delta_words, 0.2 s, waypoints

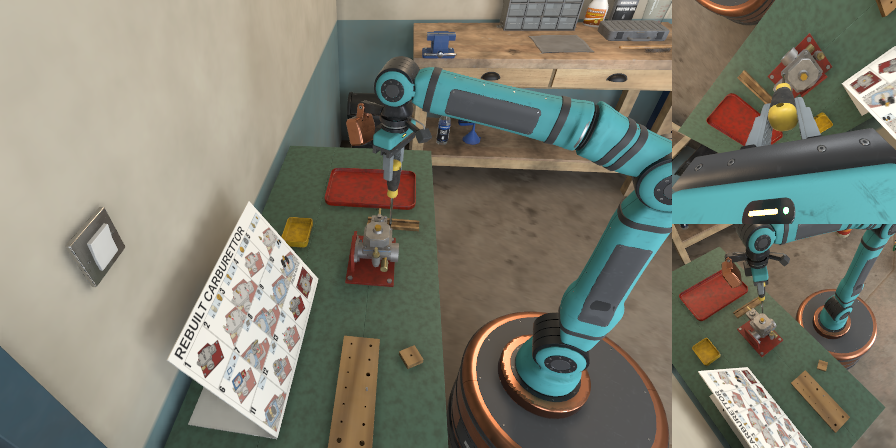R 113 582 841, 0 100 0, -62 0 -79, 31. Camera 871, -3 66 75, 100 4 0

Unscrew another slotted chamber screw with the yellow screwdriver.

R down 3 tipaway 0 close 9
